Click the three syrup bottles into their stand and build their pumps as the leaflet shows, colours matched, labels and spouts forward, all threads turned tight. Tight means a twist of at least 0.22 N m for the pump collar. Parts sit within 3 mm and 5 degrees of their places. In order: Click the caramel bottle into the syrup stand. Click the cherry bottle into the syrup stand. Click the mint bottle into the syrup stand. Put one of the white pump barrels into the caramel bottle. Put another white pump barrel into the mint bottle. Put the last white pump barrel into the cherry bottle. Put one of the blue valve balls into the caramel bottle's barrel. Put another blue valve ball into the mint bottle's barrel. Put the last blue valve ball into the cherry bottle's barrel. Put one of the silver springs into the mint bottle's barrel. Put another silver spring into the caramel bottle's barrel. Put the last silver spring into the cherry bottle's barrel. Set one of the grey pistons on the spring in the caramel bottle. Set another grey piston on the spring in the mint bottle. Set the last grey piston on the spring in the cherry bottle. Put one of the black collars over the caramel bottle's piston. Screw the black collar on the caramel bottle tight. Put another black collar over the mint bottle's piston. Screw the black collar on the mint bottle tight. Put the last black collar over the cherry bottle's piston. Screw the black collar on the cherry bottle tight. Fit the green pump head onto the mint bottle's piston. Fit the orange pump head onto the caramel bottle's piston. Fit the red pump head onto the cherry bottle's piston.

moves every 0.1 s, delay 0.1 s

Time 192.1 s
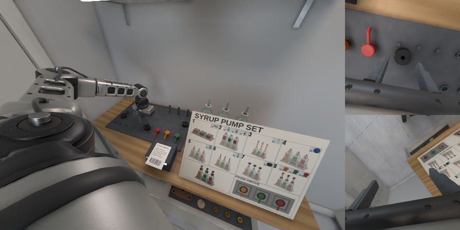C539 R608530239500600500428500570110e593484169 L458622379500600500408500540058e416537329 E544540

hold
hold
hold
L501506500
L501512500
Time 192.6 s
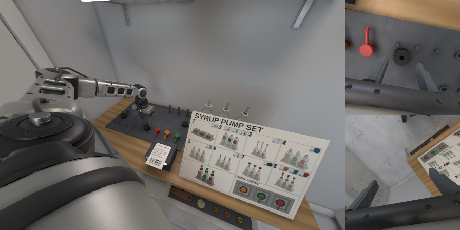C539 R608530239500600500428500570110e593484169 L458623379500600500408500540058e417537330 E544540

L501518499
L501521500
L501517500
L500510500
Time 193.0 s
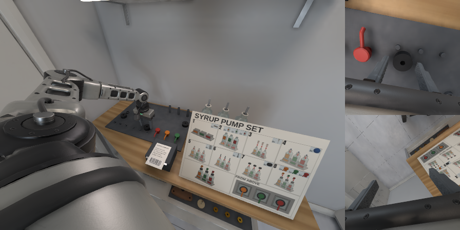C539 R608530239500600500428500570110e593484169 L459630379500600500408500540058e419539331 E544540

hold
L500501500
L500500500500500500479
hold
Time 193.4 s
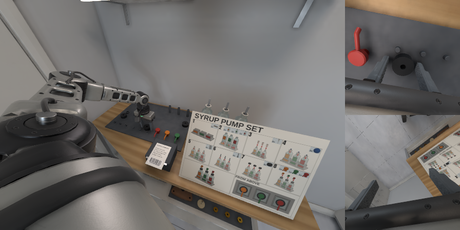C539 R608530239500600500428500570110e593484169 L459633379500600500408500540058e420540332 E544540

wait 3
L500500500500500500492
hold
hold
L501492500
L503482500
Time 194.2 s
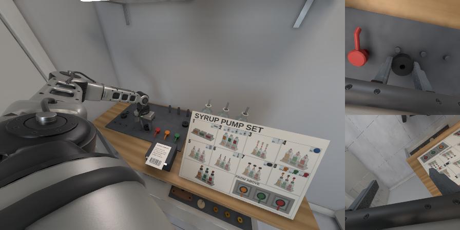C539 R608530239500600500428500570110e593484169 L459632379500600500408500540042e419539331 E544540

L509472500
L518465501
L529465501
L537470500e514495511
